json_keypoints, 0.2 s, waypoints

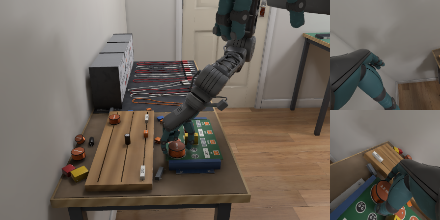R 385 -92 46, 0 0 -100, 98 -17 0, 39, tips 15 10 124, 15 84 126, 6 44 73, -10 40 65. L 449 242 459, 0 0 -100, -100 0 0, 96, tips 15 12 123, 21 -106 124, 4 -106 125, -13 -107 122. Base. Camera 702 497 514, -38 -81 -45, -90 43 -1
{"right": {"points": [385.0, -92.3, 165.8, 355.9, -87.3, 45.8, 414.1, -97.6, 45.8], "thumb": [15.2, 9.7, 124.3], "index": [15.3, 83.7, 125.5], "middle": [6.1, 43.8, 72.6], "ring": [-10.2, 40.4, 65.0]}, "left": {"points": [448.7, 242.5, 579.3, 390.7, 242.5, 459.3, 506.7, 242.5, 459.2], "thumb": [15.1, 12.0, 123.1], "index": [21.1, -105.7, 124.2], "middle": [4.0, -106.2, 125.3], "ring": [-12.5, -106.9, 121.5]}, "base": [0.0, 0.0, 0.000]}

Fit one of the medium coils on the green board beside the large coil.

{"right": {"points": [385.0, -92.3, 165.9, 356.0, -87.3, 45.9, 414.1, -97.6, 45.9], "thumb": [15.1, 9.5, 124.3], "index": [15.3, 83.9, 125.5], "middle": [6.1, 43.8, 74.0], "ring": [-10.2, 40.5, 65.3]}, "base": [0.1, 0.1, 0.000]}
